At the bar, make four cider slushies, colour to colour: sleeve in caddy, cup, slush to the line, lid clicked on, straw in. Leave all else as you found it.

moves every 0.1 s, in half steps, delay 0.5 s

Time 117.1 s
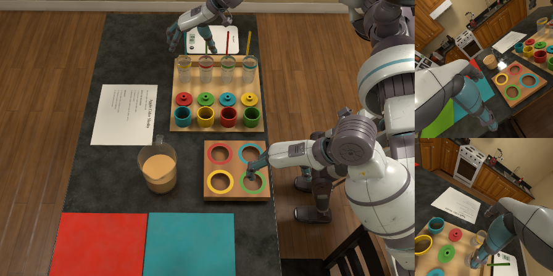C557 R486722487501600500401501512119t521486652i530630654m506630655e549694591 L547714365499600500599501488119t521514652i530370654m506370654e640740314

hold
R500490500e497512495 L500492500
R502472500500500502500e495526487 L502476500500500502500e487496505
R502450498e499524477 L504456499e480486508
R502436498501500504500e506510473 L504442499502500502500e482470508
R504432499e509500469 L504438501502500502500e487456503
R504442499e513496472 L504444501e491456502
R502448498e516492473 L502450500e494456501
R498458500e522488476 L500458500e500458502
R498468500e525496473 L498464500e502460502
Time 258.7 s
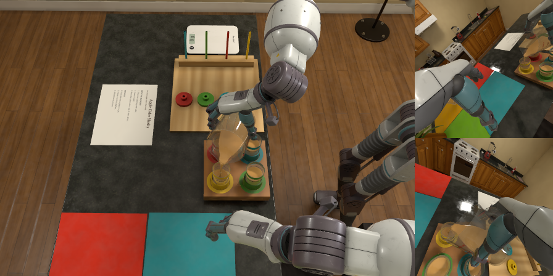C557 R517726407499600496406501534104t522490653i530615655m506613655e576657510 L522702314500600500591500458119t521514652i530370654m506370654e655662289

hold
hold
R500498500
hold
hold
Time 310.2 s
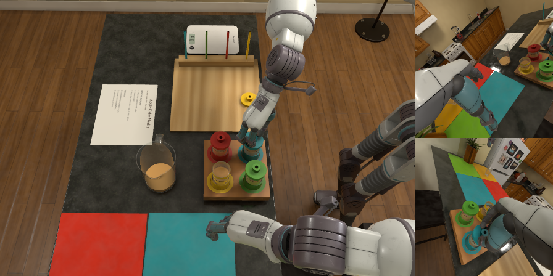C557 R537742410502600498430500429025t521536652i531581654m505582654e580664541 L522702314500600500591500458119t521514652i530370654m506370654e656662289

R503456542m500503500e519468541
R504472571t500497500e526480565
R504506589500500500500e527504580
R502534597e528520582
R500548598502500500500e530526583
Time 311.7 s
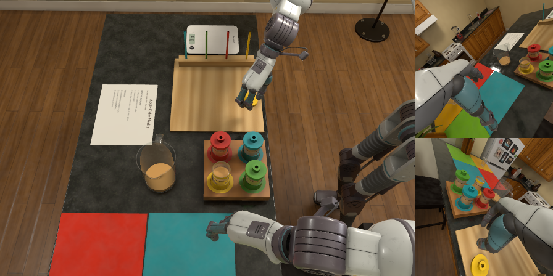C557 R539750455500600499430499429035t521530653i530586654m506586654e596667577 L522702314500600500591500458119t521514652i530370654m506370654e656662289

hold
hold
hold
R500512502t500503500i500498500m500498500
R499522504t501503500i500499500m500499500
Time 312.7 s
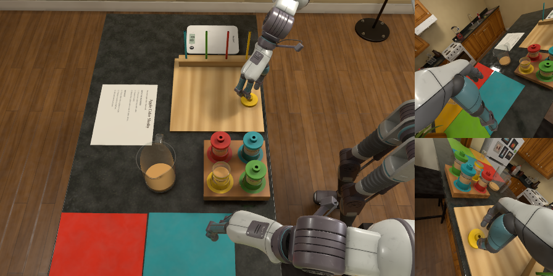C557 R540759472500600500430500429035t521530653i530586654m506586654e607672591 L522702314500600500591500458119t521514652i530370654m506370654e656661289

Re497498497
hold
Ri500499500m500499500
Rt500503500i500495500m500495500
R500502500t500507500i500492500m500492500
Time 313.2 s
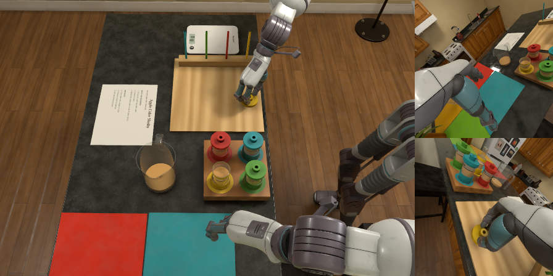C557 R540768473500600500430500429028t522534653i530583654m506584654e606678591 L522702314500600500591500458119t521514652i530370654m506370654e656661289

Rt500510500i500489500m500494500
Rt500504499i500497499m500499499
Rt501508498i500495498m500498499
Rt502512496i500493497m500497499
hold
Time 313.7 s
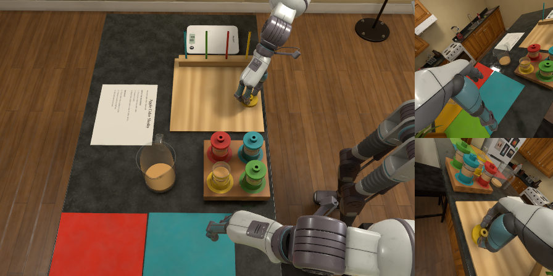C557 R539768473500600500430500429026t521534653i530582655m506580654e606677590 L522702314500600500591500458119t521514652i530370654m506370654e656662289

Ri500492498m500497499
Rm500496499
hold
hold
R500498500
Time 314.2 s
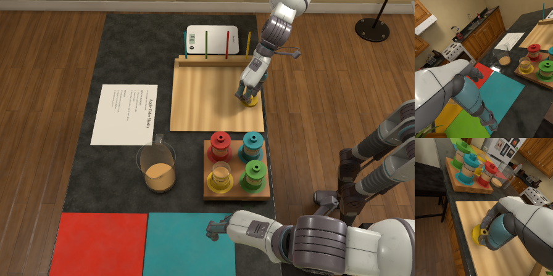C557 R540768473500600500430500429015t521541652i530577654m506576654e606677590 L522702314500600500591500458119t521514652i530370654m506370654e655662289

R500480500
R500454500t501509498i499494498m500497499
R500422500t501507499i499495499m500498499e509454504
R502404498e511442505
R499392494t501508498i500494498e510438500
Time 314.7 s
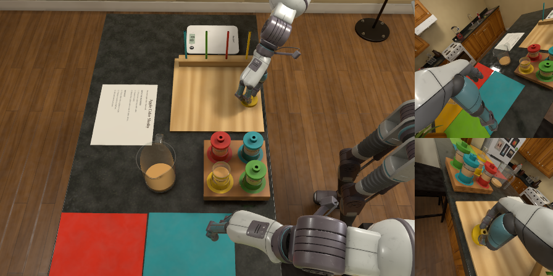C557 R540768473500600500430500429014t521541652i530576654m506575654e606677590 L522702314500600500591500458119t521514652i530370654m506370654e656662289

R497394485500500498500t501507498e504442491
R487406460t501508498e484448470
R478428435501500496500t501507498i499495499e463458446
R469460411t502508498e443474425
R463480399501500496500e438484414
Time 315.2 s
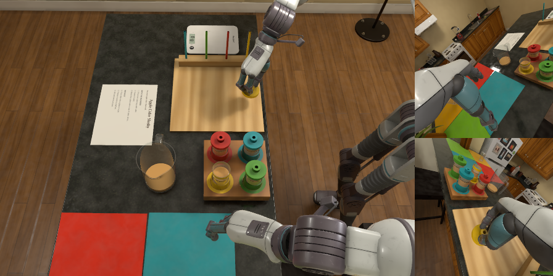C557 R539751473499600500430499429015t521541653i530576655m505575654e608669591 L522702314500600500591500458119t521514652i530370654m506370654e656662289

R463494393e437492406
R465494393500500498500e442496405
R466494396498500498500t502509498i500494498m501497499e448498402
R466498396498500498500t502510497i500493498e452502403
R464498395498500498500t502511496i500492497m501496498e457504400
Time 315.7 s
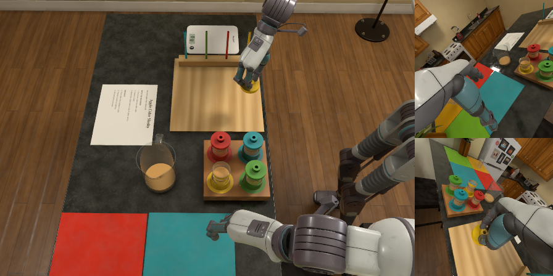C557 R536733461501600500430501429015t521540653i530576654m505575654e602658582 L522702315500600500591500458119t521514652i530370654m506370654e655662289

R465500393e460508398
R464498395500502498500t501511497e464510397
R464496395500502498500e469510394
R464496395498500498500e475514394
R464496395e480514391
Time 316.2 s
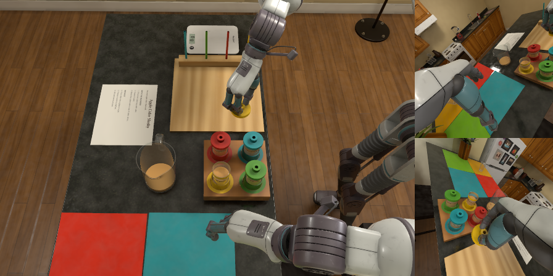C557 R526731432505600500430504429014t521541653i530576655m506575654e587656557 L522702315500600500591500458119t521514652i530370654m506370654e656661289

R466498398498500500500e484518390
R467500402500500498500
R472498418e491532412
R478498442e493540439
R488506473e494540474
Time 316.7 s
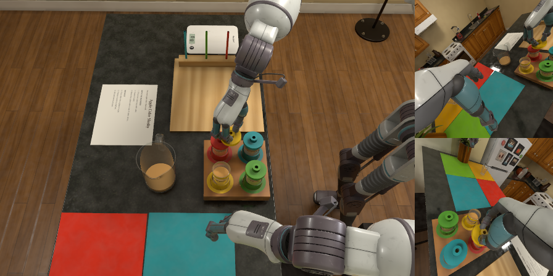C557 R517731405509600500430507429014t521541652i530575654m506575653e578659530 L522702314500600500591500458119t521514652i530370654m506370654e655661289

R495506493498500502500e497530495
R499510504t502507498i499496499m500498499e497526503
R499508504e499524506
R500508500t503507498
hold
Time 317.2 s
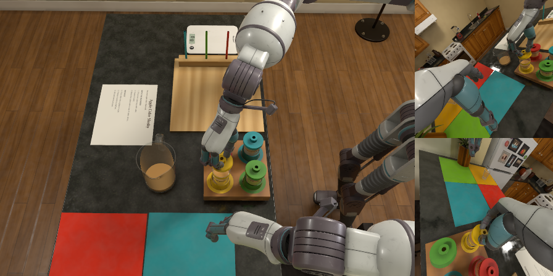C557 R510731384511599501430508429014t521541652i530575654m506575653e575666506 L522703314500600500591500458119t521514652i530370654m506370654e655661289

R498502498
hold
hold
hold
hold
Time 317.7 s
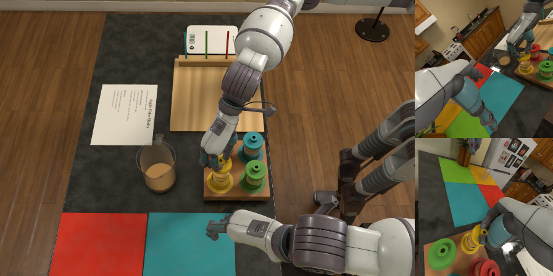C557 R510733384511599500430507429015t522540652i529576654m506575653e574673505 L522702315500600500591500458119t521514652i530370654m506370654e656661289

hold
R500512502498502498500t500507498
R501522504497502497500
R501528504495500497500
R499526504495500497500
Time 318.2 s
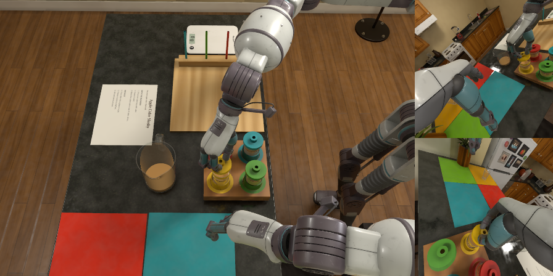C557 R510733384510599500430507429015t522540652i529576654m506575653e574673505 L522702315500600500591500458119t521514652i530370654m506370654e656661289

R500522502
R500514500
R502508498
R504504499
R504502501
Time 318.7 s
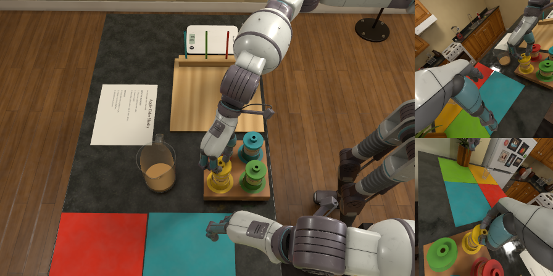C557 R510737385512599497430507429015t522540652i529576654m506575653e574676507 L522702314500600500591500458119t521514652i530370654m506370654e656662289

R504500501
R504504501501500504500
R506506501500500510500e499508512
R506508501499500514500e498516516
R506508501499500514500e498518516
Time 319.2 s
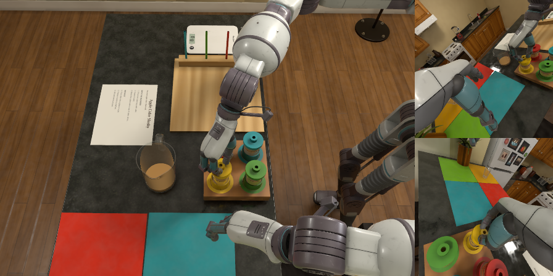C557 R510740385513599497430507429015t522540652i529576654m506575653e574679507 L522702314500600500591500458119t521514652i530370654m506370654e656661289

R502510498
R500512500501500504500
R500516500
R500522500t501509498i500494498m500497499
Rt501510498i500493498
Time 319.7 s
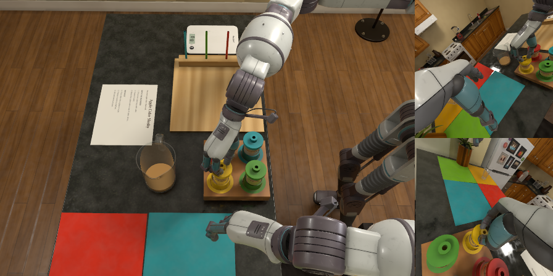C557 R511741385506600497429502429015t522540652i529576654m506575653e574680510 L522702314500600500591500458119t521514652i530370654m506370654e656661289

Rt501512497i500492498
R498510500
R498500500
hold
R500498500
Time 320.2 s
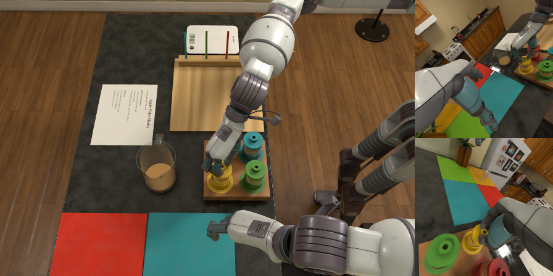C557 R511742385502600497429499429014t522541652i530576654m506575653e574681511 L523702315500600500591500458119t521514652i530370654m506370654e656661289

hold
Rt501509498i500494498m500497500
Rt501505499i500496499m500498500
Rt500502500i500499500m500499500
Rt500500499i500501500m500500499
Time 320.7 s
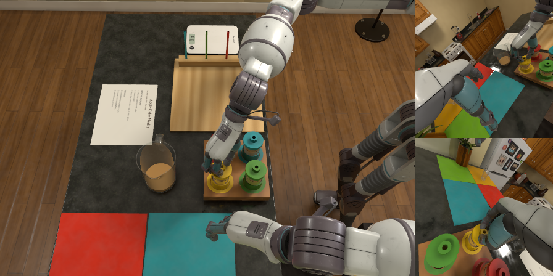C557 R511742385503600497429500429014t522541652i530576654m506575653e574682511 L522702314500600500591500458119t521514652i530370654m506370654e655662289

Rm500501500
Rt500500499i500501500
Rt500499500i500501500m500502500
Rt500497500i500503499m500504499
Rt500494501i500506500m500506500
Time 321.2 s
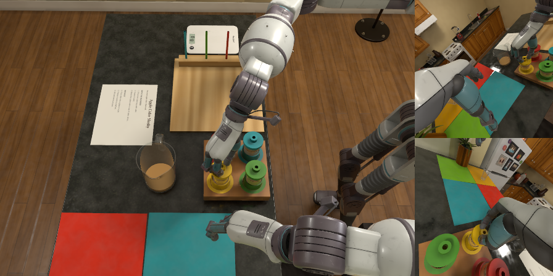C557 R511742385503600497429500429015t521540653i530576655m506576654e574681511 L522702314500600500591500458119t521514652i530370654m506370654e656662289

hold
hold
hold
hold
R500496502
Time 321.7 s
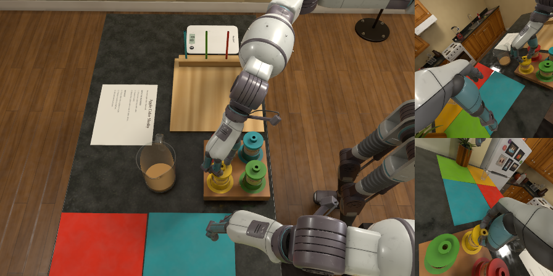C557 R511742385503600497429500429021t521538652i530579654m506579653e574681511 L522702314500600500591500458119t521514652i530370654m506370654e656661289

R501478506
R499458512
R499450522
R500458529e502474529
R501476523
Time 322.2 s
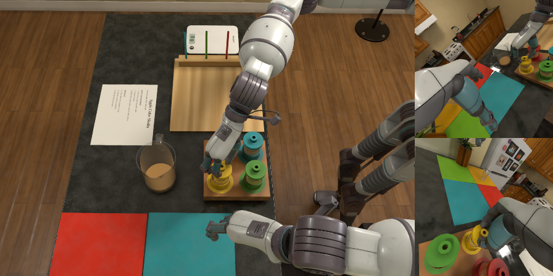C557 R511742385503600497429500429029t521533653i530583655m506583654e574681511 L522702314500600500591500458119t521514652i530370654m506370654e656661289

hold
hold
R498500498
hold
hold
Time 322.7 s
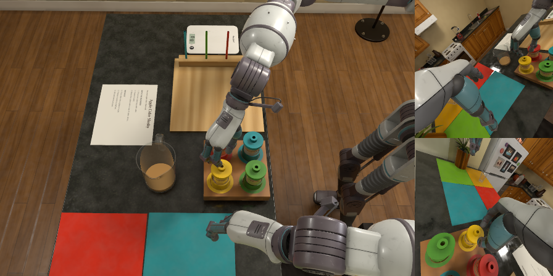C557 R511732389503600497429500429029t521533653i530584655m506583654e574677515 L522702314500600500591500458119t521514652i530370654m506370654e656662289

Rt500498501i499502501
Rt500488502i498513502m500492495
Rt500473502i495529502m501478473
Rt501461499i494535499m502475455
Rt501468498i493531496m503485452
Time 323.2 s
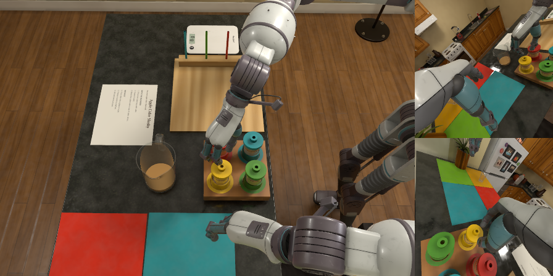C557 R511732390503600497429500429029t521533653i530584655m506583654e574676516 L522702314500600500591500458119t521514652i530370654m506370654e656662289

Rt501478496i496518495m502494467
Rm500497487
Ri500503499m500498494
hold
hold
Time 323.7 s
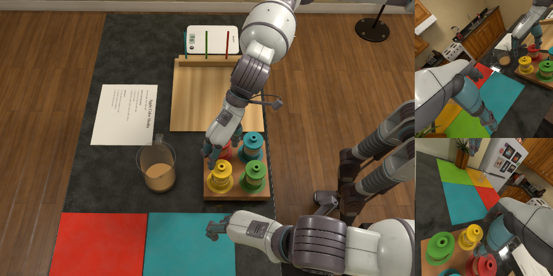C557 R511732390503600497429500429066t521501655i525617656m508558617e574676516 L522702314500600500591500458119t521514652i530370654m506370654e656662289

R505498524t500509501i500488502
R511496552t500513502i500485502
R515492588t499514501i499484501e511492589
R521492607500498500500t499512500i499488500e517490604
R522490620t500511500i500489500e523492614
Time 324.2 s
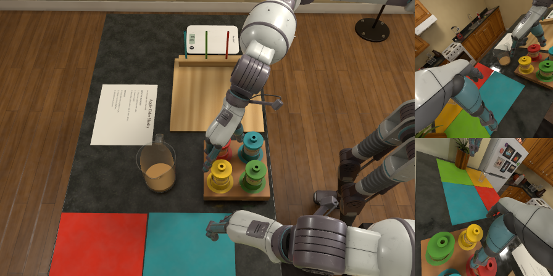C557 R511732390503600497429500429085t522486652i522630652m508554593e574676516 L522702314500600500591500458119t521514652i530370654m506370654e656662289

R524492618502500500500t500511500i500490500e528496613
R524494618t500511500i500490500e532496610
R525492616t500511500i500489500e539496607
R523490616t500511500i501489500e544496604
R522490618t500510500i501489500e547498601
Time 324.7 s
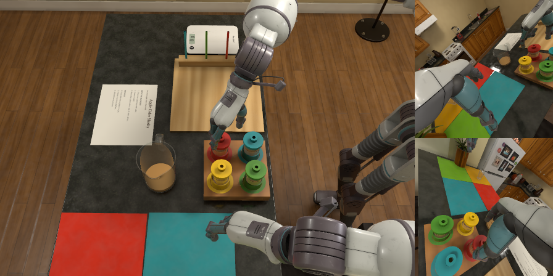C557 R514730408502600497430499429058t521504653i521609654m508554593e576674531 L522702314500600500591500458119t521514652i530370654m506370654e656662289

R524492620t500509500i501489500e552500598
R522492618502500498500t500509500i501490500e556500595
R522490618t500509500i500496500e561498592
R523492616t500504500e564502588
R522492618i500496499m500500499e569502585
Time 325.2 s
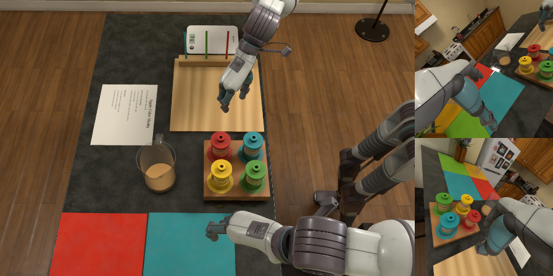C557 R521728437501600497429499429033t521520653i522593654m508554593e586674560 L522702314500600500591500458119t521514652i530370654m506370654e656662289

R522490618502500500500i500499500m501500500e572502580
R522490618t500503500i500498500e575502577
R523492616t500505499i500498500m500500499e576506571
R521490616t500501500i500500501m499500500e579504567
R523490616502500500500t500501500i500501500e580504561
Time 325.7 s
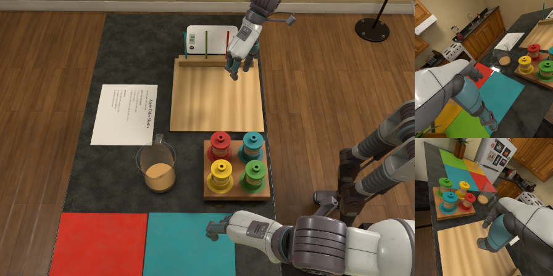C557 R527726467501600498429499429017t521531653i523584655m508554593e601674584 L522702314500600500591500458119t521514652i530370654m506370654e656662289

R523494616t501506499i501495499m500500499e579506557
R522492612t500501500i500499500m500500501e577506550
R518492592i500501500e563504537
R512496566m500500501
R505506534
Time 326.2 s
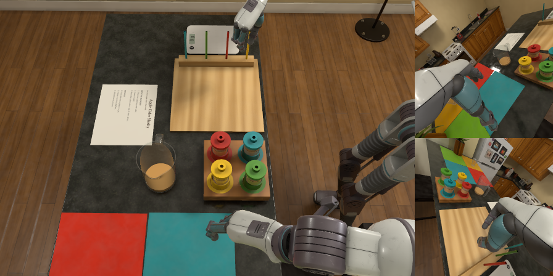C557 R532723497500600499429499429013t521534653i523582655m508554592e620675604 L522702314500600500591500458119t521514652i530370654m506370654e656662289

R502514511502500498500
R498516500
R498512500
R500510500
hold
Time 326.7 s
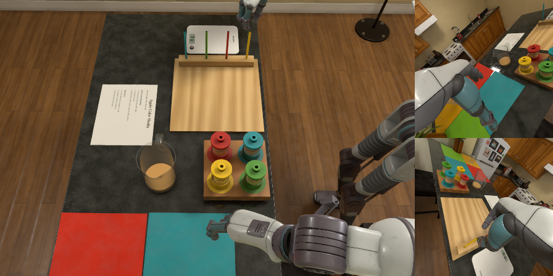C557 R537722520499600499429499429012t521535653i523581654m508554593e639677615 L522702315500600500591500458119t521514652i530370654m506370654e656661289

R500502500
hold
hold
hold
R500516500t500501500
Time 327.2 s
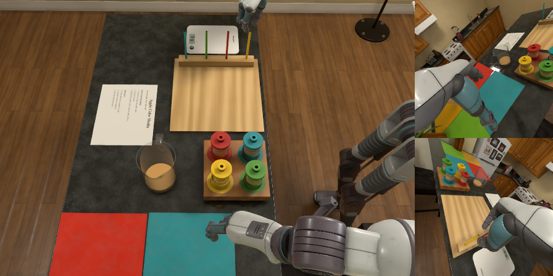C557 R537725521500600500429500429012t521535653i523581654m508554593e639678616 L522702314500600500591500458119t521514652i530370654m506370654e656661289

R500532500t500504500i500497500
R500548500
R500548500i500497500
R500542500i499500500
R500532500t500503499i500497499m500500497e502506502
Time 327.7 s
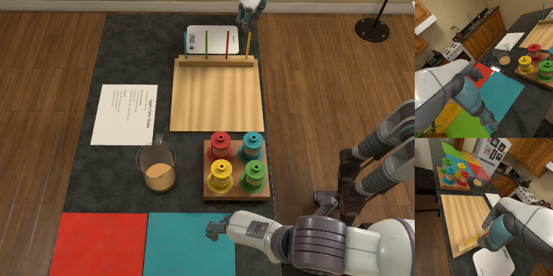C557 R537726521500600500429500429012t521535653i523581654m508554593e639678616 L522702314500600500591500458119t521514652i530370654m506370654e656661289

R500518500t500501500i500499500m500501500
R500508500t500501500m500501500
Rt500502500i500499500m500500498
R500502498t500499500i500501500m500500501
Rt500502500i500498500
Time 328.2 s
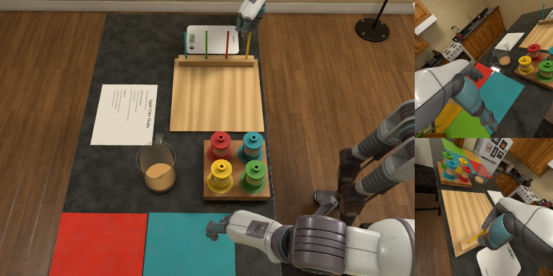C557 R537736521500600500429500429007t522539653i523579654m508554593e639682616 L522702314500600500591500458119t521514652i530370654m506370654e656661289

R500500500t500503501i500498501
hold
Rt500504500i501496500
Rt500506500i501494500
hold
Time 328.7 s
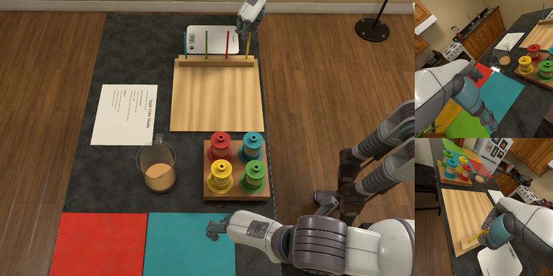C557 R537738521500600500429500429004t522541653i524577654m508555591e639682616 L522702314500600500591500458119t521514652i530370654m506370654e656662289

Rt499505500i500495500
Rt500502499i500497499m500500499
Rt501504498i501495498m500499496
Rt501504498
Rt500507498i501493498m500500496
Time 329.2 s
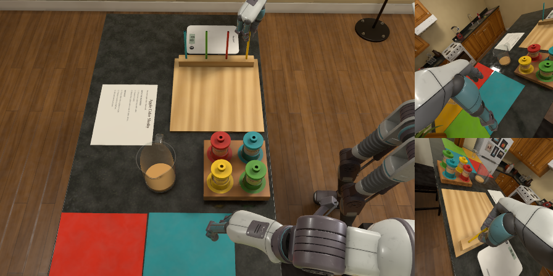C557 R537738521500600500429500429000t522546654i524572655m508555593e639682616 L522702314500600500591500458119t521514652i530370654m506370654e656662289

Rm500500496
hold
Rt501507499m500500496
hold
hold
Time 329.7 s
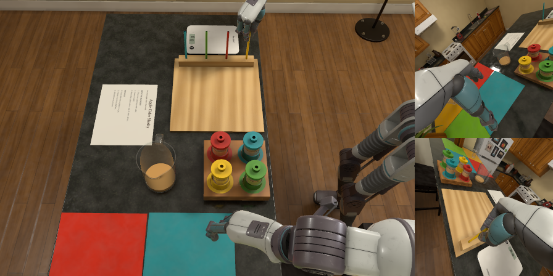C557 R537738521500600500429500429000t522547653i525571655m508554590e639682616 L522702314500600500591500458119t521514652i530370654m506370654e656662289

hold
hold
R500476500
R499450496
R496428474
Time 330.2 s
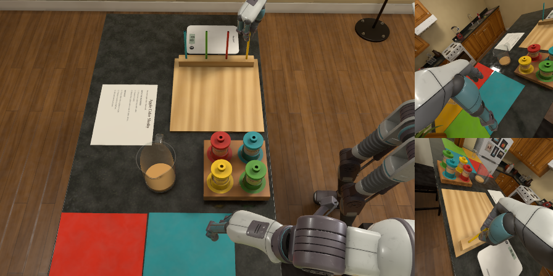C557 R537738521500600500429500429000t521547654i524571655m509554584e639682616 L522702314500600500591500458119t521514652i530370654m506370654e656662289

R492428445e460466477
R485442414e437466461
R477460394e423472450
R475476386e417480442
R477476386e420478437
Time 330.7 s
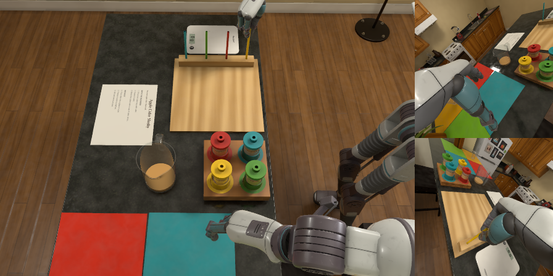C557 R537731520500600500429500429000t521547654i524571655m509554584e639681616 L522702315500600500591500458119t521514652i530370654m506370654e656662289

R479474386e423476433
R481472387e424476427
R479476386e425478423
R479474384e430478420
R477474384e433476417
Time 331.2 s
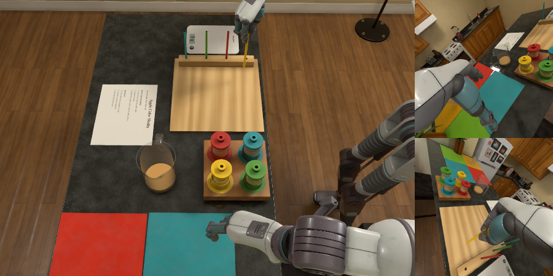C557 R532720497500600500429500429000t521547654i524571655m509554584e623674606 L522702314500600500591500458119t521514652i530370654m506370654e656661289

R477474386e438476414
R476476388e441478409
R479472386e448476406
R479472386e450476403
R479476386e455478400
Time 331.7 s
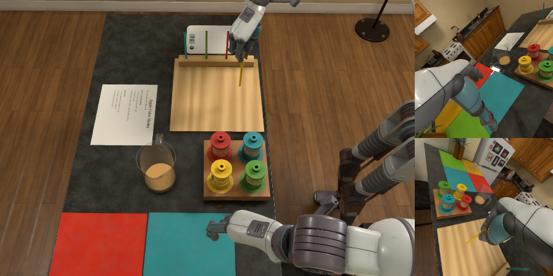C557 R526713468500600500429501429000t521547654i524571655m509554584e604668587 L522702314500600500591500458119t521514652i530370654m506370654e656661289

R477476386e460482398
R477472386e464480395
R479474386e469482392
R479476386e474484389
R479472384e481482387
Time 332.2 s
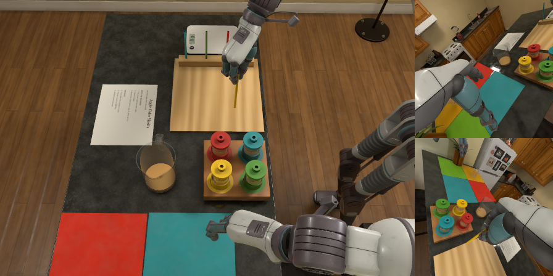C557 R520706439501600500429501429000t521547654i524571655m509554584e589661563 L522702315500600500591500458119t521514652i530370654m506370654e656661289

R479474386e485486384
R479478386e490490383
R477484392t502507498i501494499e495494388
R483510422e495506421
R489532459
